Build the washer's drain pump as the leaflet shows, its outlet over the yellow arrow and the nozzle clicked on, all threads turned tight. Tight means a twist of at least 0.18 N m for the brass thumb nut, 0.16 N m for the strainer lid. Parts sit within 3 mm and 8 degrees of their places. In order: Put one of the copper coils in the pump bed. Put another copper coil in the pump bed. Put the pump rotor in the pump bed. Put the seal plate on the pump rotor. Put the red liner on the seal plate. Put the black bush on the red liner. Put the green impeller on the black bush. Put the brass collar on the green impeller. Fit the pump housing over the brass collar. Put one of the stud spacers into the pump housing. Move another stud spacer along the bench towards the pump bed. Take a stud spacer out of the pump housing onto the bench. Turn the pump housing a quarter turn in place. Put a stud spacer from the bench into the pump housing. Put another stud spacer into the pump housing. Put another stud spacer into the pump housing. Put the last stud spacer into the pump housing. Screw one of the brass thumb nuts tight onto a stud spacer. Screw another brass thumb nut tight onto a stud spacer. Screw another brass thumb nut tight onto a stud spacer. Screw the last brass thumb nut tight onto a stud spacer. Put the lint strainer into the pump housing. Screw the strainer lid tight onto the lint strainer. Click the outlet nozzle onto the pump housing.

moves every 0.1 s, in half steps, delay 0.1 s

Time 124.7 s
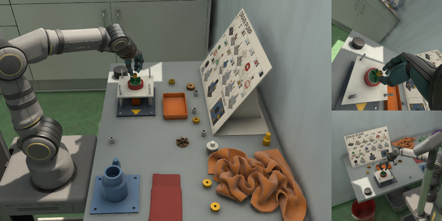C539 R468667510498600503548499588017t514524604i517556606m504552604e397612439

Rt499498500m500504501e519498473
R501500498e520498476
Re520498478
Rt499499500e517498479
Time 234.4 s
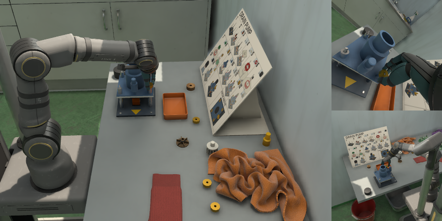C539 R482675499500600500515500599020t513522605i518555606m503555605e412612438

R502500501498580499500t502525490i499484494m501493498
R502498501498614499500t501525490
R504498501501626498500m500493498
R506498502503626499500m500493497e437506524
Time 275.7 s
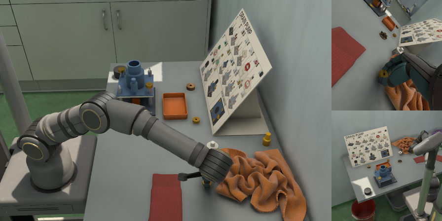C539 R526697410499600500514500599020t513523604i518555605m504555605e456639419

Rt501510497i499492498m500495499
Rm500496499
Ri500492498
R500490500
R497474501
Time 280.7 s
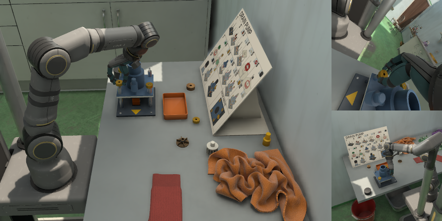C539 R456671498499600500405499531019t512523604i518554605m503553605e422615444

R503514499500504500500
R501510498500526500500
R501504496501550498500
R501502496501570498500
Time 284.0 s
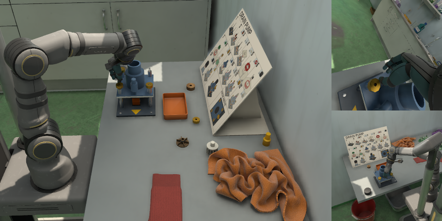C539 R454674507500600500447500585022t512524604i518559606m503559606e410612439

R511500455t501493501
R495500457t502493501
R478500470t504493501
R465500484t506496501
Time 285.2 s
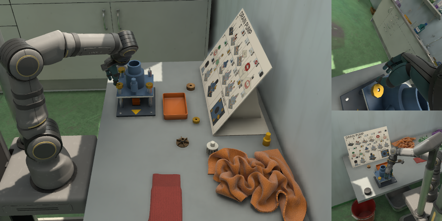C539 R451674507500600500447500585024t516522604i518559606m503559606e408612438

R536500474t496499500
R528500462t497496501
R511500455t499494501
R495500457t501493502
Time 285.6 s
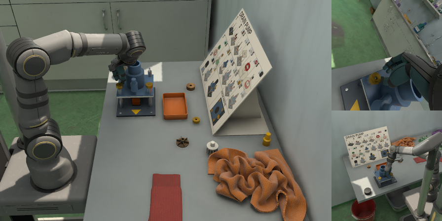C539 R456674505500600500447500585020t510526603i518559606m503559606e411612439

R478500470t503493501
R467500485t505496501
R462500504t505499500
R465500523t505502500
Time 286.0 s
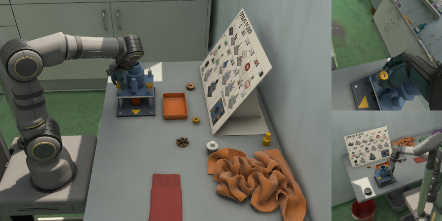C539 R454674499500600500447500585030t510516605i518559606m503559606e407612437

R475500535t504505500
R489500543t502509499
R508500540t499511499
R523500529t496510499
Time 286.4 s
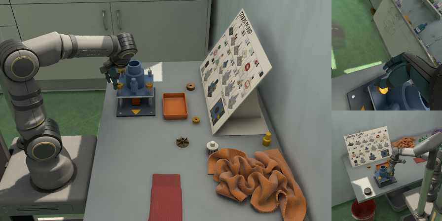C539 R449675504500600500447500585032t518514605i518559606m503559606e405612437

R535500510t494506499
R540500492t494502499
R536498475t496498500
R527500464t497495501
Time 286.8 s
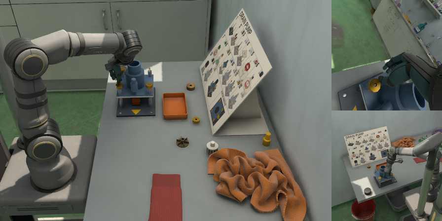C539 R454674507500600500447500585020t514526603i518559606m503559606e410612439

R511500457t499493501
R498500456t501492502
R494500465t503492502
R496500477t505495501
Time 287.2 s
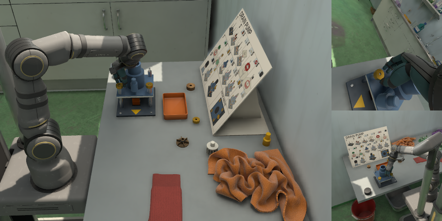C539 R457675501500600500447500585024t508522604i518559606m503559606e409612438

Rt504499500
R502500494t501502500
hold
hold
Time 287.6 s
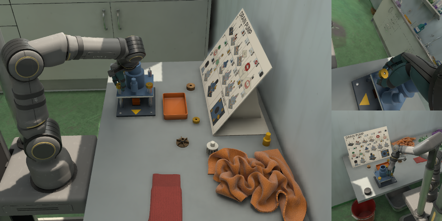C539 R456675499500600500447500585028t513519605i518559606m503559606e408612437

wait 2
R500498504
R497498507
R484498507
R471498503
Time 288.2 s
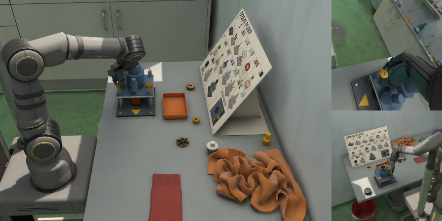C539 R456675499500600500447500585027t513519605i518559606m503559606e408612438

R463498511
R463500524t502504499
R474500537t503508499
R489500545t501511498
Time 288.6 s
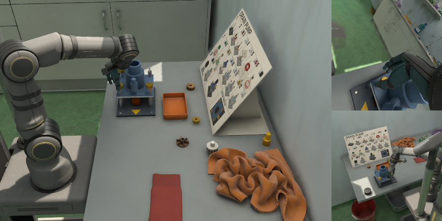C539 R450674501500600500447500585034t514512605i518559606m503559606e405612437

R509500542t497512498
R526500532t495508498
R539500511t496502500
R542500493t499498501
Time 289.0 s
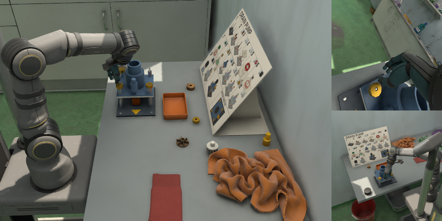C539 R452675508500600500447500585022t513524603i518559606m503559606e408612438

R536500474t500496501
R526498463
R509498456
R494500457
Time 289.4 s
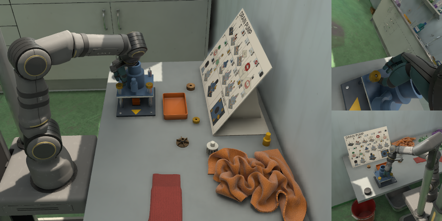C539 R457675504500600500447500585024t511522604i518559606m503559606e412612439

R476500469t502498501
R463500485t503499501
R459498505t504501500
R461500523t505503500
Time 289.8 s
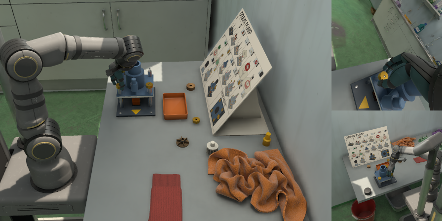C539 R454675500500600500447500585031t510515605i518559606m503559606e407612437

R473500536t505507499
R489500545t502510499
R509500542t498510498
R525500534t496508499
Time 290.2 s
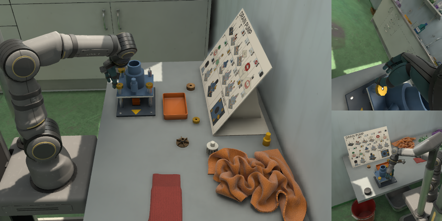C539 R449675505500600500447500585027t518519605i518559606m503559606e405612437

R538500513t495504499
R541498495t497499500
R536498475t498496501
R526498463
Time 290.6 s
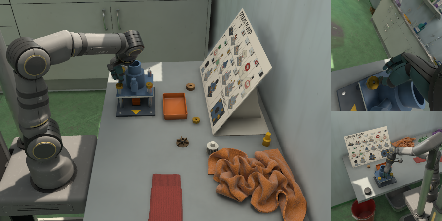C539 R455675507500600500447500585023t513523604i518559606m503559606e411612439

R509500456
R494500457t501498500
R476500469
R463500485t503500500
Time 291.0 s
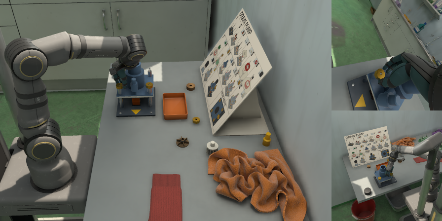C539 R457675501500600500447500585027t510519605i518559606m503559606e410612438

R459500505t504501500
R461500523t505504500
R474500537t504507499
R489500545t502510499
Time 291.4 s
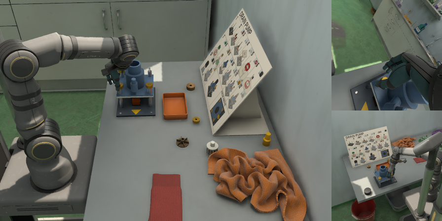C539 R450675501500600500447500585033t515513605i518559606m503559606e405612437

R509498542t498510499
R525498534t496507499
R538500513t496503499
R541500495t498498500
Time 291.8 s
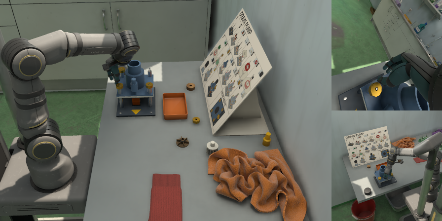C539 R452675508500600500447500585023t515523604i518559606m503559606e408612438

R536500475
R526498463t499497501
R509500456t499497501
R496500455t500496501
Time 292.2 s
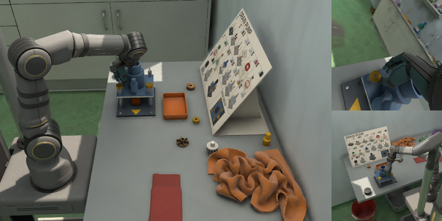C539 R457675504500600500447500585023t512523604i518559606m503559606e412612439

R492500465
R494500476t504497500
R498498488
R500498494t501501500
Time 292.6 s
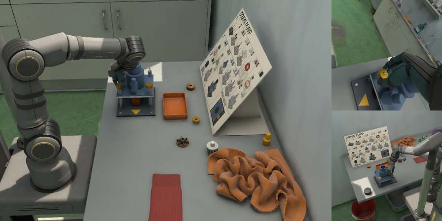C539 R456675499500600500447500585028t513519605i518559606m503559606e408612438

hold
hold
hold
R501500498500464500500
R499498497500428500500
